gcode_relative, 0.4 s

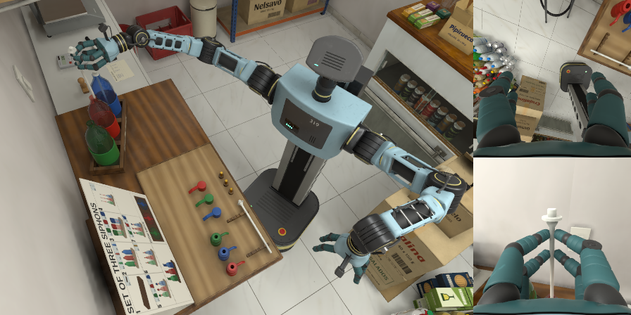R 540 -671 434, 98 -19 -1, -19 -98 3, 3, tips 19 -9 131, 19 10 131, -19 9 131, -19 -10 130. L 465 346 290, 0 0 -100, 0 -100 0, 112, tips 19 66 131, 19 -66 131, -19 -66 131, -19 66 131. Base. Camera 867 230 1165, -45 -31 -84, -64 76 7

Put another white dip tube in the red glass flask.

T1 G91 G1 X-0.1 Y-0.7 Z-40.5 A0.7 B-0.1 C0.0 S0.0
